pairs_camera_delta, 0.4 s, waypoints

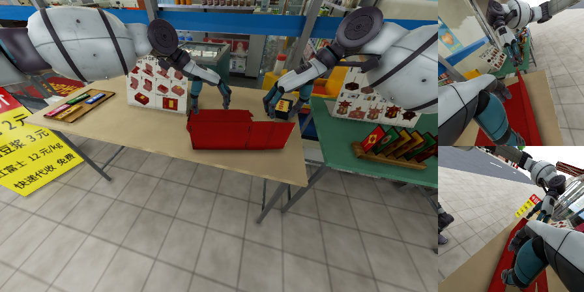R 224 -118 516, 0 67 75, -100 -1 0, 48, tips 22 24 153, 30 92 154, 6 92 154. L -31 -152 567, 8 72 69, -97 21 -10, 97, tips 21 1 154, 30 -116 155, 5 -117 154. Base. Head 0 48. Camera 1345, 0 -67 -74

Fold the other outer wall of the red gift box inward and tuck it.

R: position x=+47 y=+41 z=+24 rotation rx=-0.3 ry=+0.1 rz=-0.1 thumb thumb_x=+0 thumb_y=+0 thumb_z=+0 index index_x=+0 index_y=+1 index_z=+1 middle middle_x=+0 middle_y=+0 middle_z=+0 | L: position x=+36 y=+27 z=+23 rotation rx=+4.3 ry=+5.3 rz=+12.4 grip=-2 thumb thumb_x=+0 thumb_y=+0 thumb_z=+0 index index_x=+0 index_y=+1 index_z=+0 middle middle_x=+0 middle_y=+1 middle_z=+0 | base forward=+0 left=+0 turn_left=+0.0
